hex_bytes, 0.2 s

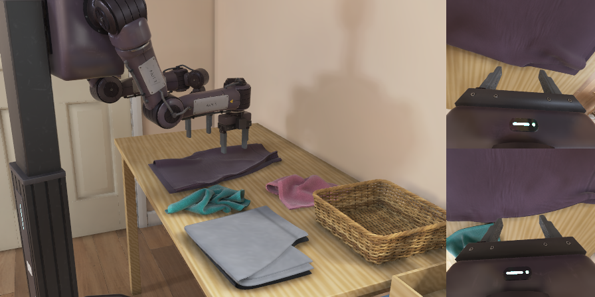R 42 520 1520, 0 100 0, 80 0 59, 79. L -89 521 1697, 0 100 0, -80 0 -60, 80. Base. Camera 623, 0 33 95, 100 -1 0

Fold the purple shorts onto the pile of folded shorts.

8067FF7FF80080080047F7FA801800800800800452867A7F6AF
